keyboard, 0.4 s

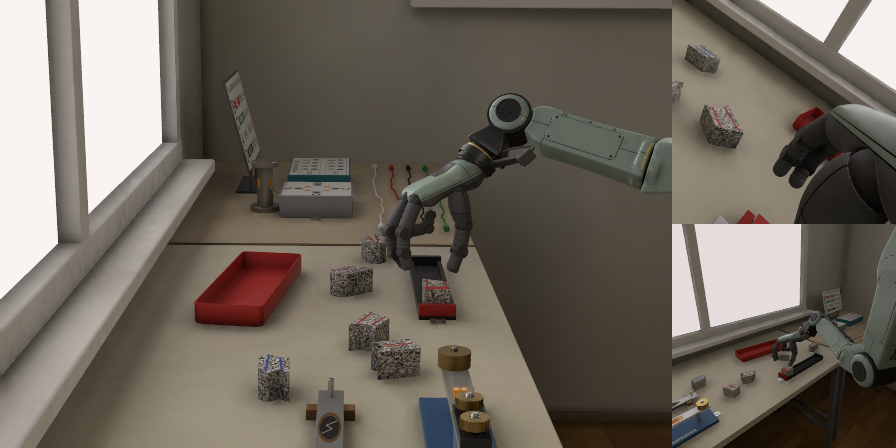R 147 453 1690, -9 98 -17, -96 -13 -23, 60, tips 20 16 149, 31 95 150, 8 95 150, -13 50 74. Base. Camera 544, 0 23 97, 100 -1 0

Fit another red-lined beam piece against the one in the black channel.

> a18 r8 s24 i5 q25 l1 ring 0 -1 3
